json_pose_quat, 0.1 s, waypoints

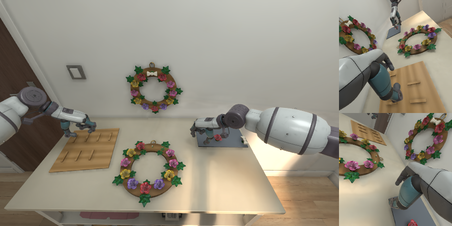R 715 -164 87, 5 6 -100, 64 76 8, 32, tips 21 22 153, 21 95 154, 9 55 92. L 694 439 142, 0 0 -100, -35 94 0, 31, tips 24 -23 135, 24 -93 136, 8 -55 93. Base. Head 0 38. Camera 195 0 669, 79 0 -62, 0 -100 0
{"right": {"position": [0.715, -0.164, 0.087], "rotation": [0.014, 0.342, 0.939, 0.037], "gripper": 0.032, "thumb": [0.021, 0.022, 0.153], "index": [0.021, 0.095, 0.154], "middle": [0.009, 0.055, 0.092]}, "left": {"position": [0.694, 0.439, 0.142], "rotation": [0.000, 0.176, -0.984, 0.000], "gripper": 0.031, "thumb": [0.024, -0.023, 0.135], "index": [0.024, -0.093, 0.136], "middle": [0.008, -0.055, 0.093]}, "base": [0.000, 0.000, 0.000], "head": [0.000, 0.665]}

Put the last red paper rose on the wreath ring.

{"right": {"position": [0.741, -0.228, 0.087], "rotation": [0.016, 0.349, 0.936, 0.034], "gripper": 0.033, "thumb": [0.021, 0.021, 0.153], "index": [0.021, 0.095, 0.155], "middle": [0.009, 0.055, 0.093]}, "left": {"position": [0.694, 0.439, 0.143], "rotation": [0.000, 0.171, -0.985, -0.001], "gripper": 0.030}, "head": [0.004, 0.665]}
